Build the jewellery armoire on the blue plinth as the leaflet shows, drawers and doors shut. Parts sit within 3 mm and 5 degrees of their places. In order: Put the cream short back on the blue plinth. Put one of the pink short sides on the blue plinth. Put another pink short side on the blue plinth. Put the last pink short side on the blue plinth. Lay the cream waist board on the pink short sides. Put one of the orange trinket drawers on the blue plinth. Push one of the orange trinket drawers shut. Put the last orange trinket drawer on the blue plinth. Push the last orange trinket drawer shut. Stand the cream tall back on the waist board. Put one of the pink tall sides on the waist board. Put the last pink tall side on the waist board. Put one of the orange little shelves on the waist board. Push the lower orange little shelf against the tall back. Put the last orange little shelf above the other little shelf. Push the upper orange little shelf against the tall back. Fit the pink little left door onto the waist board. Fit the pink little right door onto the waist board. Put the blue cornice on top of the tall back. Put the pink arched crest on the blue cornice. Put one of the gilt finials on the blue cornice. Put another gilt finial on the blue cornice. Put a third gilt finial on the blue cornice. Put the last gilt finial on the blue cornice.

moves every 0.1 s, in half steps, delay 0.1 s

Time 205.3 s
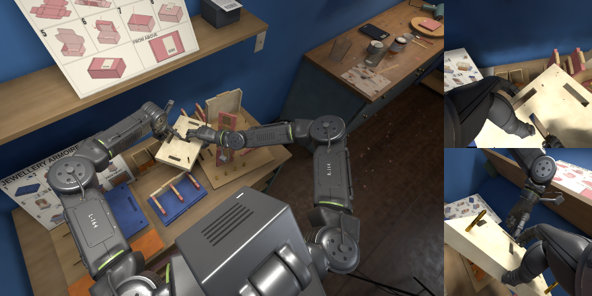C558 R479689372449584520422445530060t512501604i519574605m506573605r492534556l482533550e583629339 L456688379555583501576450458064t513499604i520422605m505422605r492466556l482467550e416626300

Rt502531497 Lm501513499
hold
hold
Rt502531497
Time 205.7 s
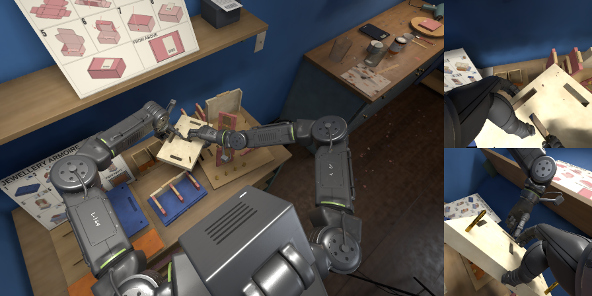C558 R480689372449584520422445531060t512501604i519574605m506573605r492534556l482533550e584629339 L457688379555583501576450458064t513499604i520422605m506422605r492466556l482467550e417626301

hold
hold
R484512477501506503500 L510516478500508496500m499512499
R474530455501514503500 L504536462500516496500
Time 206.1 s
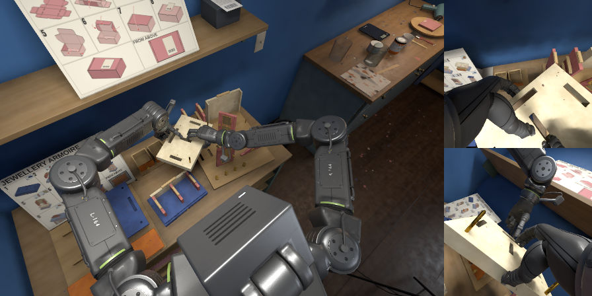C558 R480689372449584520422445531060t512500604i519574605m506573605r492534556l482533550e584629339 L457688379555583501576450458064t513499604i520423605m506422605r492466556l482467550e417626301

R466546436501520503500 L497554448498522495500
R461556427504524502500 L495562440498528495500
R461562422504526502500 L493568435498528495500m500513499
R463564423502528501500 L495568434498530495500
